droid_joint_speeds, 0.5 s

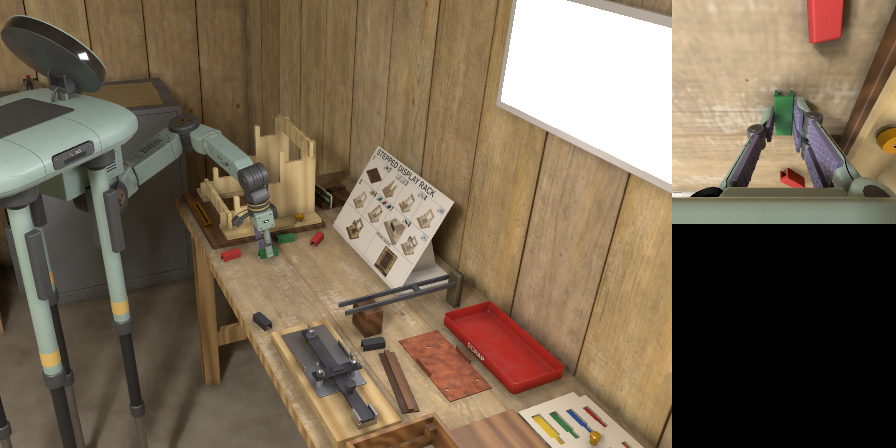R joints -1 102 88 119 87 84 100, 470 -388 24, 12 -10 -99, 63 78 0, 21. Torso joints 610. Base. Camera -982 -1281 1051, 80 37 -48, 44 -90 4

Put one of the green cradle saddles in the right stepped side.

[-0.01, 0.04, -0.07, -0.01, -0.07, 0.04, 0.02, 0.89, 0.000, 0.000, 0.000, 0.000]
